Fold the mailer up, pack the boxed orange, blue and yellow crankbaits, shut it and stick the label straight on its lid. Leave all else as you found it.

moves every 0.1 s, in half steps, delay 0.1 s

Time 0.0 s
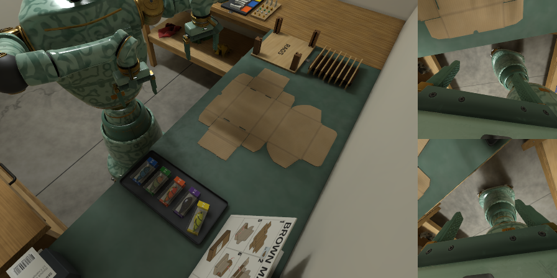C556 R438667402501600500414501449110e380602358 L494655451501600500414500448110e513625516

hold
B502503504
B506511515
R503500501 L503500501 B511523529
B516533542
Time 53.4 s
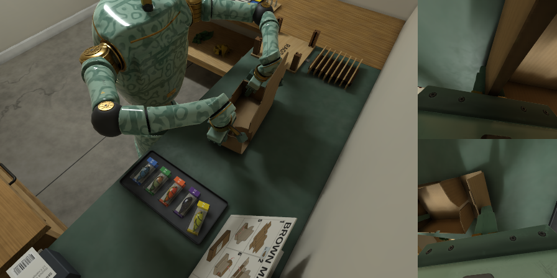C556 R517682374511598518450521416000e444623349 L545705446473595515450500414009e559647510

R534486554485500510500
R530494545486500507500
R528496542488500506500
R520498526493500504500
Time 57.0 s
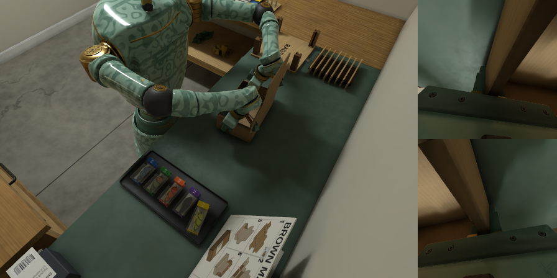C556 R516702395471594517450500414009e466633365 L545705446473595516449500414009e559647509

hold
hold
R500508500502500504507
R500514500
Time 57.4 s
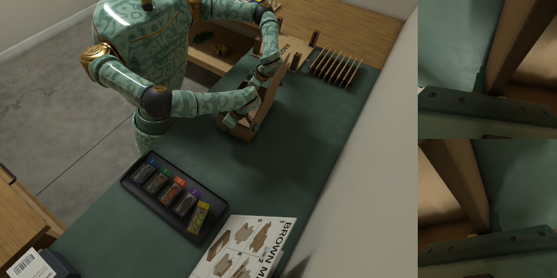C556 R516702395471594517450500414009e466633365 L545705446474595516449500414009e559647509

R500524500504500507507
R500532500504500507500
R499532498505500509507
hold
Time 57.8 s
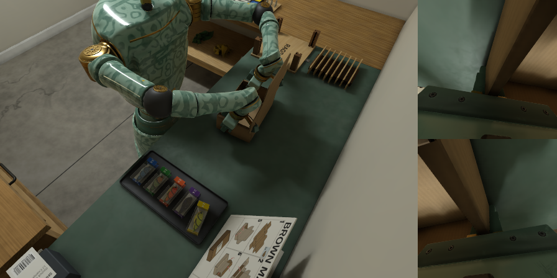C556 R516703395471594517450500413010e466634366 L545705446473595516449500414009e559647509

R497524499505502511507
hold
R498518501505502511540 L496514505508500516526
R498494501504502507540 L501492502506500512500
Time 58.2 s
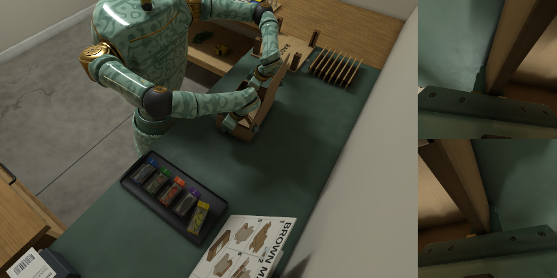C556 R517704395471594516450500413024e466634365 L545705446473595516449500414010e559647509

R499464498502502504519 L508462498503502505500
R503426496496500493500 L514426493495502494500
R506404495488498481500 L512404494487500484500
R506406481486492478500 L514406502483498480500e499456532
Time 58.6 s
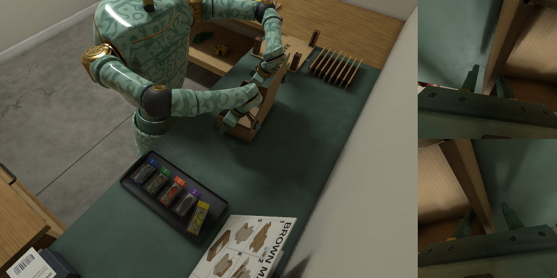C556 R518693394476596514450500413058e462624363 L547694445477596513448499414035e559638511

R505424466490486480500 L522420511477500478500
R497458450495476487500 L528446528471500483500
R485488440501466493500 L529466544466500490500
R481504436503462496500 L531478552465500493500
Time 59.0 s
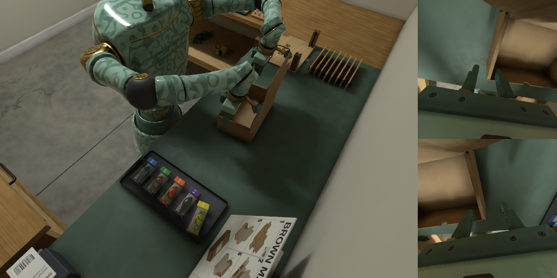C556 R518680385488599505462500407058e455620358 L552679449490599494448490415035e557636527

R481508436501464497500 L531482552465500493500
R482508433501464497500 L531482552465500493500
R482506433501464497500 L527482549467500492500
R480508434501464497500 L518488531479500495500
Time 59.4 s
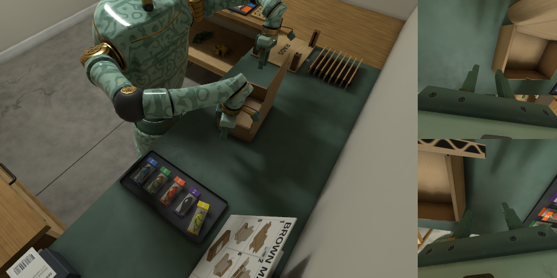C556 R514681371489599504489503401058e448624352 L559675460496595468447471420035e549640550

R480508434501464497500 L505496511493500499500
R482508433501462497500
R482508433500462496500 L499502498
R483506437500464496500
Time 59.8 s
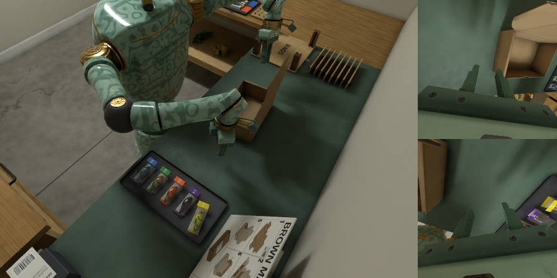C556 R509683357491600502517503402058e442630347 L561674462497593462447467422035e548640552

R482506435501464497500
R482506433501464497500
R480508434501464497500
R481506436500462496500
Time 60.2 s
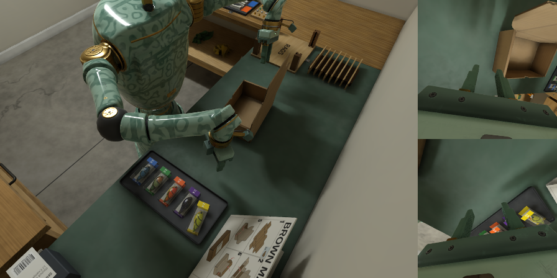C556 R506684342493600501543503410058e437634344 L561674462497593462447467422035e548640552

R482506435500462496500
R482506435501464497500
R482506435501464497500
R482506435500464496500
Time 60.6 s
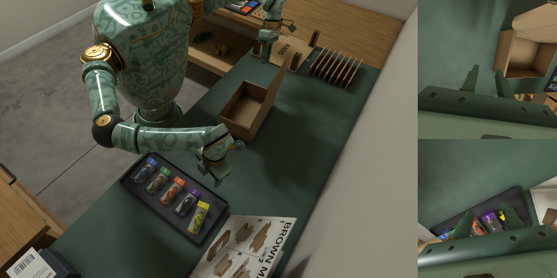C556 R501686328495600500566503425058e433639343 L561674462497593462447467422035e548640552

R482506435498462496500
R481508436499462498500
R482506435501464497500
R482506435500464496500
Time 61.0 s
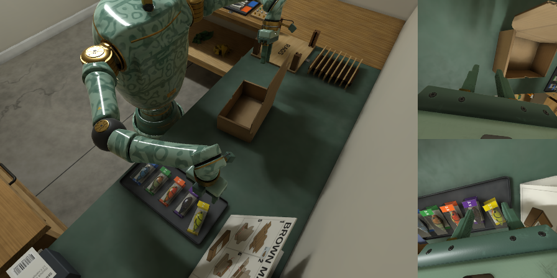C556 R497688314497600500585502447058e433642343 L561674462497593462447467422035e548640552

R484504438500466496500
R490502463499478498500
hold
hold
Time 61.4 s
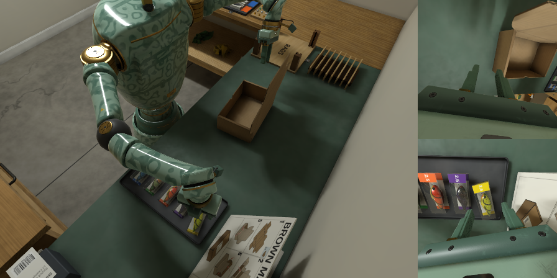C556 R494689303499600500593501464058e435643343 L561674462497593463447467422035e548640552

hold
hold
hold
R498498501 L498498501
R496496502 L496498502
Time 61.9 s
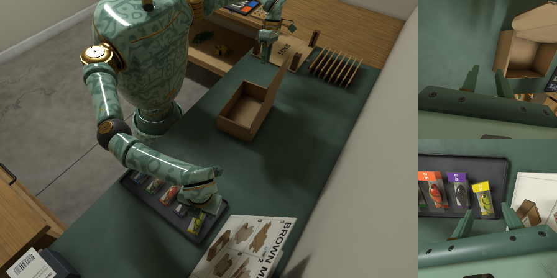C556 R495688303500600500593500464058e435643343 L561674462497593463447467422035e548640552

hold
hold
R501500502
hold
R496512497500500500497
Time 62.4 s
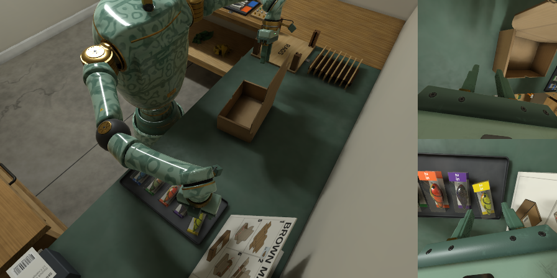C556 R495688304500600500593500464058e435643343 L560674463497593463447467422035e548640552

R489534492499504498500
R487548491
R493548495502502499497
R497542499
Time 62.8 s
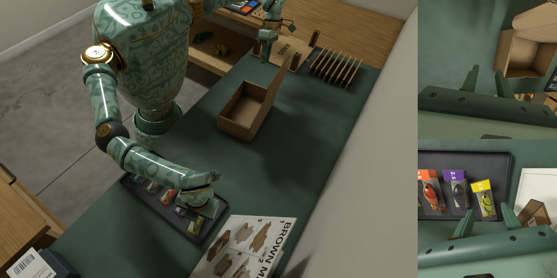C556 R493696302500600500593500463052e433647343 L560674462497593463447467422035e548640552

R501540502e498512501
R498530501
R498514501
hold
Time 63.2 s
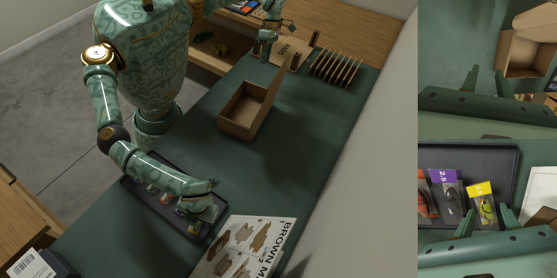C556 R493703302500600500593500462052e433649343 L560674463497593463447467422035e548641552

R500498500
hold
hold
R498498501500500500497
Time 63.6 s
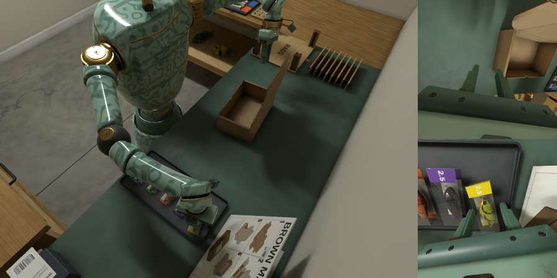C556 R493703302500600500593500462052e433649343 L560674463497593463447467422035e548641552

hold
R500498500500500500497
hold
R501500502500500500497
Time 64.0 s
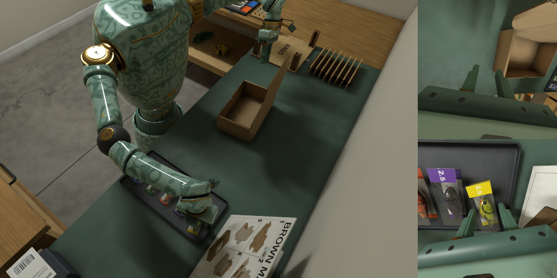C556 R493703302500600500593500462046e433649343 L560674463497593463447467422035e548641552

hold
R498500501500500500497
hold
R498498501500500500497
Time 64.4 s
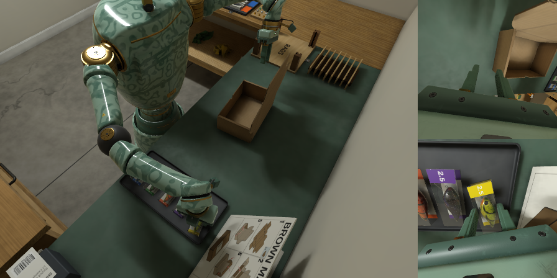C556 R493703302500600500593500462040e433649343 L560674463497593463447467422035e548641552

hold
R500498500499500498497
hold
R498474501
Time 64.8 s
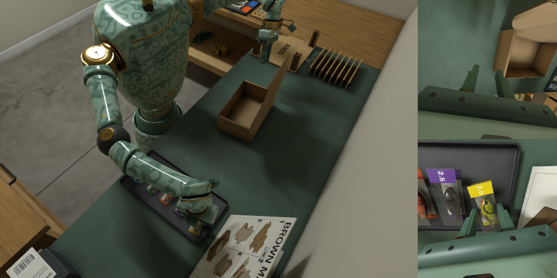C556 R493703302501600500593499462039e433649343 L560674463497593463447467422035e548641552

R499430503500502500497
R505406518500508500500
R511412544501520502500
R517438563501530502500
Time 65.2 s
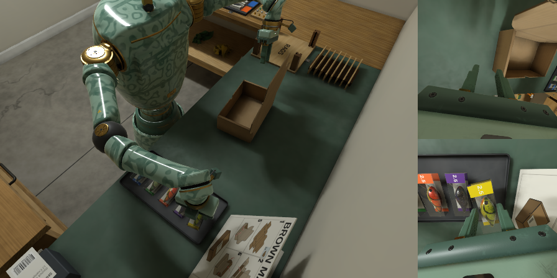C556 R494687306501600500590499456039e432642342 L560674463497593463447467422035e548641552

R522468574501536502500
R523484580501538502500
R523490580500538500500
R523492580500538500500
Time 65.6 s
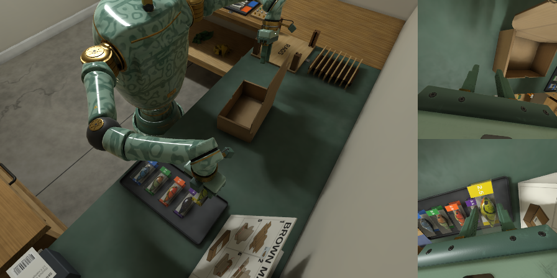C556 R499682322500600499574499433039e430638342 L560674463497593463447467422035e548641552

R524490582502538499500
R526490581503538501500
R526490581503538501500
R523490580502538499500
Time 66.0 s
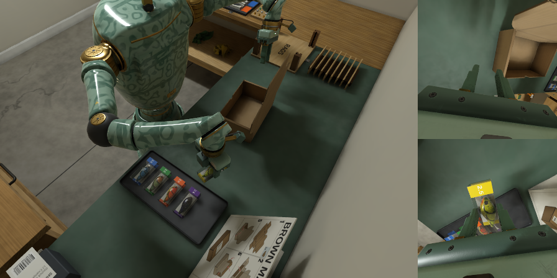C556 R505680340500600499553500415039e433634343 L560674463497593463447467422035e548641552

R523490580500538500500
R525490579500538500500
R526490581502538499500
R527488583502538499500
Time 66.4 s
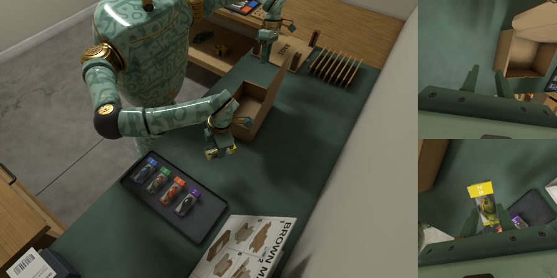C556 R511678357500600499526499404039e439629346 L560674463497593463447467422035e548641552

R530490586500538500500
R536492592501538502500
R540494596502536499500
R546498598502534499500
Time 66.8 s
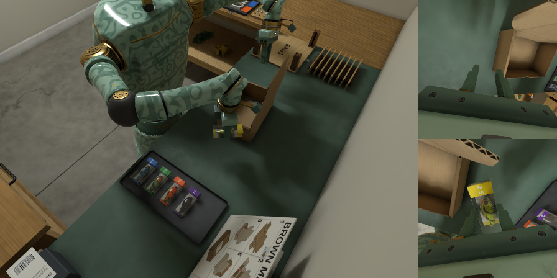C556 R519676376500600500499500400039e450622353 L560674463497593463447467422035e548641552

R548500599500530500500
R550502598500528500500
R552502597499526498500
R552504597499526498500
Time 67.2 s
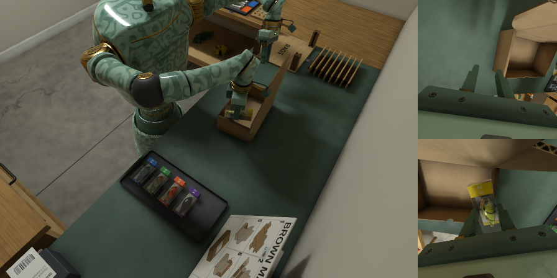C556 R530677398500600499477499403039e464619368 L560674463497593463447467422035e548641552

R554502596501526497500
R554502596502526499500
R554504596502524499500
R545522585499520498500e543528584
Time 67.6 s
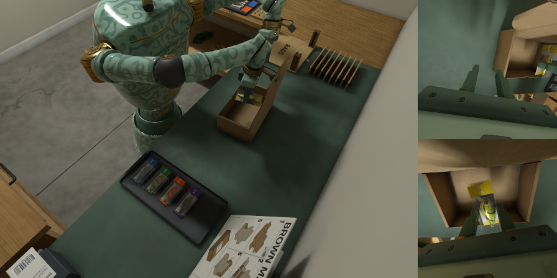C556 R541678419499600500458500409039e477620387 L560674463497593463447467422035e548641552

R533550560499516498500e532546558
R519576533501508497500
R508592512
R500588500
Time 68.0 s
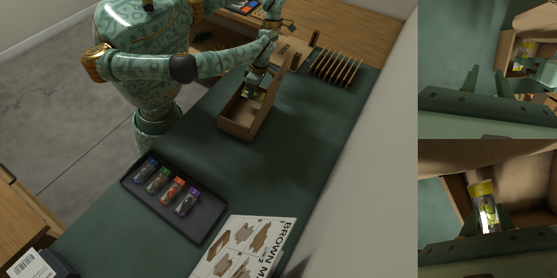C556 R546693428500600500452500412039e482630396 L560674463497593463447467422035e548641552

R499574498
R499546498
R498518501
hold
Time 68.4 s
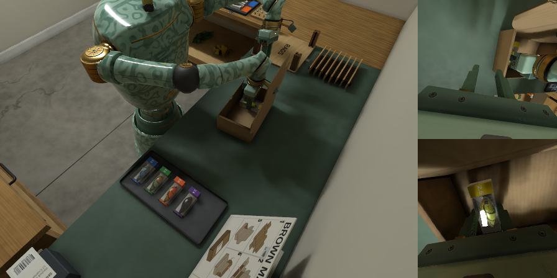C556 R546704428500600500452500412039e482637395 L560674463497593463447467422035e548641552

hold
hold
R499500498500500500517
hold
hold
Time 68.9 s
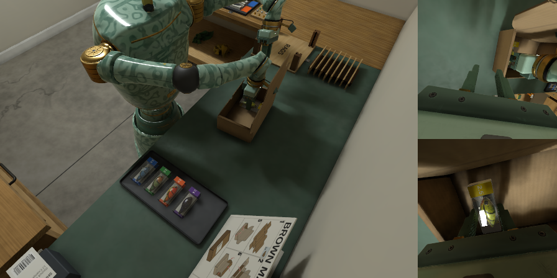C556 R546704427500600500452500412056e482637395 L560674463497593463447467422035e548641552

hold
R498474501
R498430501
R499396498
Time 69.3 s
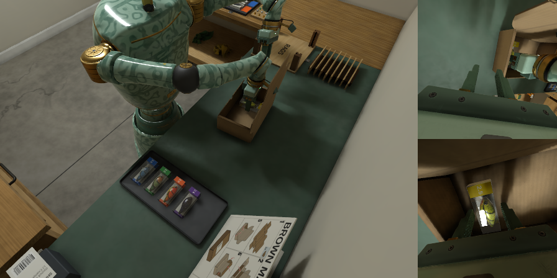C556 R546700427500600500452500412056e482633395 L560674463497593463447467422035e548641552

R495388494
R483410471500492500500
R465448435501480502500e466462434
R452478410501472502500
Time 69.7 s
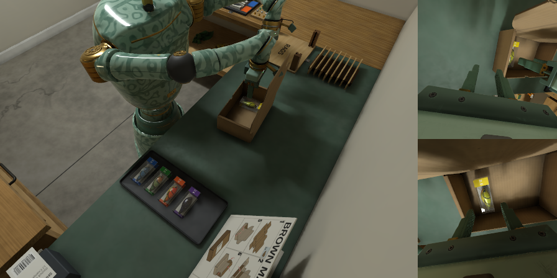C556 R544679423501600500456500410056e478622388 L560674463497593462447466422035e548641552

R445492400501470502500
R445498400500470500500
R445500400500468500500
R445500400499468503500
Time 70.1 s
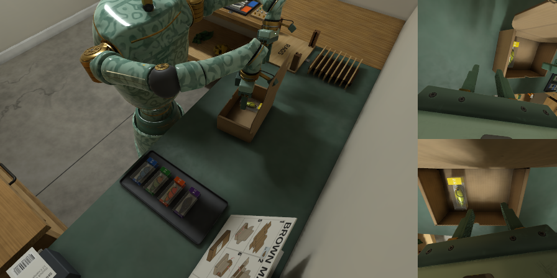C556 R533677402501600500477500403056e465622368 L560674463497593462447467422035e548641552

R444500399499468503500
R443502401499468503500
R440504405501468502500
R435508408500464500500
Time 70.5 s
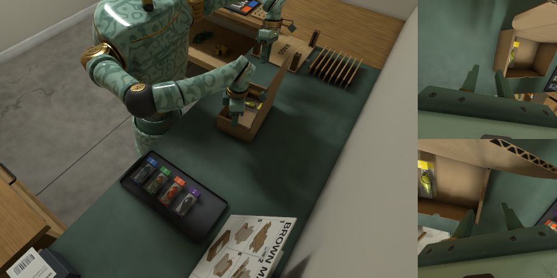C556 R521677381501600500500500400056e451626353 L560674463497593462447467422035e548641552

R432512411498462501500
R431514418499462503500
R431516423499462503500
R431518427500462500500
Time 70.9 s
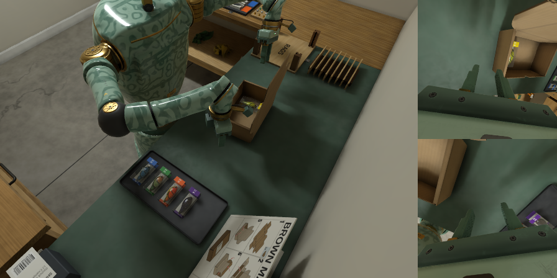C556 R506680362500600500528500404056e434631343 L560674463497593462447467422035e548641552

R430518430500462500500
R431518432500462500500
R430518430500462500500
R433518431498462501500
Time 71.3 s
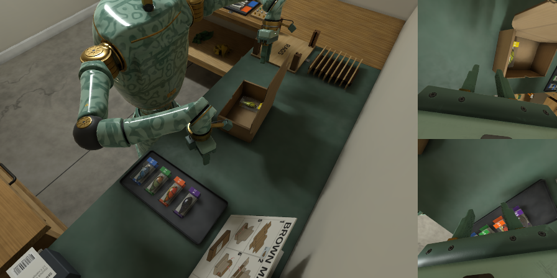C556 R491684347501600500554500416056e417638339 L560674463497593462447467422035e548641552

R433516431498462501500
R433516431500462500500
R430518430500462500500
R445514445498470501500
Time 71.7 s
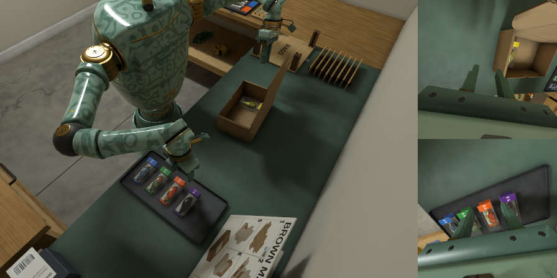C556 R477688331501600500576499435056e403643338 L560674463497593462447467422035e548641552

R474506475498484501500
hold
hold
hold
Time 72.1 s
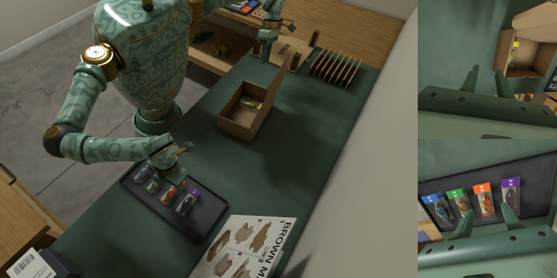C556 R471689326501600500582499443056e400643338 L560674463497593463447467422035e548641552

R494530501500504500500
R489562501
R492568502500504500500
R498556501500502500500
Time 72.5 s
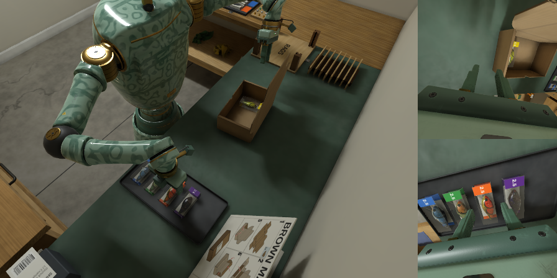C556 R470698326500600500581500442056e399647339 L560674463497593463447467422035e548641552

R500532500
hold
R498500501
hold
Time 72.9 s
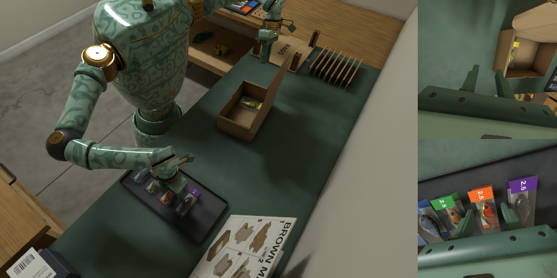C556 R470703326500600500581500441056e399649339 L560674463497593463447467422035e548640552

R498498501500500500497
R500498500
R500498500500500500497
hold
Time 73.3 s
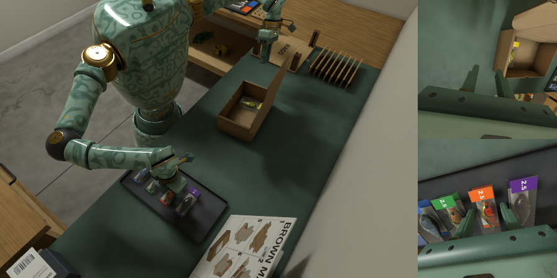C556 R470703326500600500581500441050e399649339 L560674463497593463447467422035e548641552

R499500503500500500497
hold
R498500501500500500497
hold
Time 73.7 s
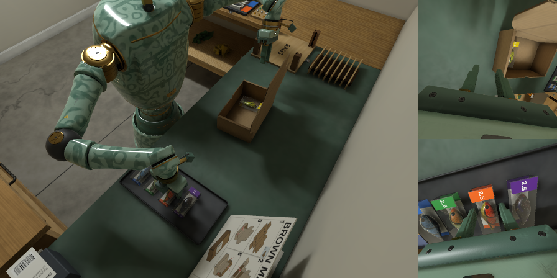C556 R470704326500600500581500441044e399649339 L560674463497593463447467422035e548641552

R500498500500500500497
R500498500
R500498500500500500497
hold
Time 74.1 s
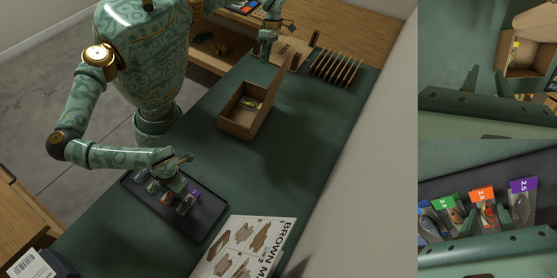C556 R470703326500600500581500441040e399649339 L560674463497593463447467422035e548641552

R498498501500500500497
hold
R500492500
R501454502500500500497
R505414506500502500500
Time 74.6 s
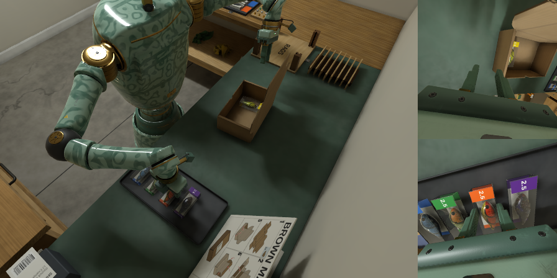C556 R470702326500600500581500441039e399648339 L560674463497593463447467422035e548641552

R520408521500514500500
R537424537500524500500
R548452550500532500500
R554474558500536500500
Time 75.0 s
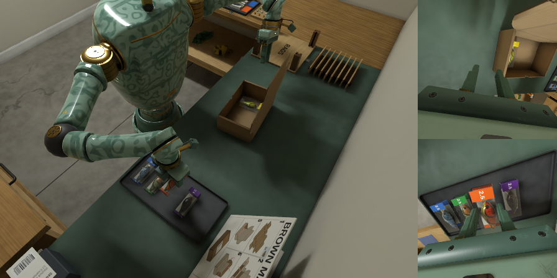C556 R476684332501600500573499432039e406640338 L560674463497593463447467422035e548640552

R558486560500536500500
R558488560500538500500
R557488559500538500500
R558486560500538500500
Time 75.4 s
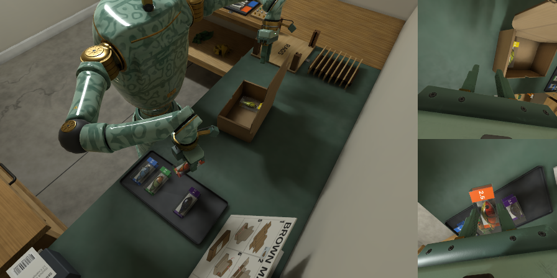C556 R488681344500600499551499414039e419636339 L560674463497593463447467422035e548641552

R558488560502538499500
R558488560502538499500
R557488559500536500500
R558488560500536500500
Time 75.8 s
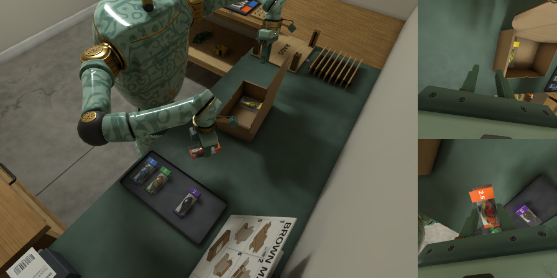C556 R501679357500600500525500403039e433630343 L560674463497593463447467422035e548640552

R560488564500538500500
R561490570499538498500
R560492577499536498500
R561494584499536498500
